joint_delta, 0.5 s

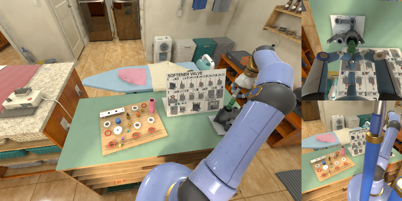R joints 56 46 27 56 -19 82 -97, 480 -405 236, -1 0 -100, 47 88 0, 5, tips 0 -11 132, 10 5 132, -9 5 132. Torso joints 575. Base. Camera 20 140 750, 69 -9 -72, -13 -99 0

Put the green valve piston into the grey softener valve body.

R512516489593494395512495t500504497i494496496m505497497
